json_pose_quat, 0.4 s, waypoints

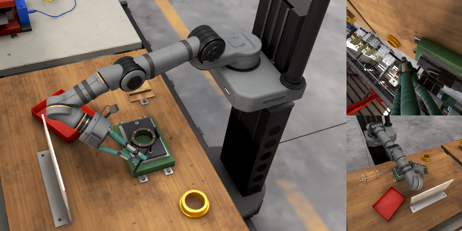R 528 243 94, -69 56 -46, 34 -31 -89, 12. Base. Camera 820 1041 1209, -30 -61 -73, -92 38 6
{"arm": {"position": [0.528, 0.243, 0.094], "rotation": [0.465, -0.777, -0.356, 0.230], "gripper": 0.012}, "base": [0.000, 0.000, 0.000]}

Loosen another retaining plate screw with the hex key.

{"arm": {"position": [0.532, 0.240, 0.098], "rotation": [0.464, -0.794, -0.319, 0.229], "gripper": 0.000}}
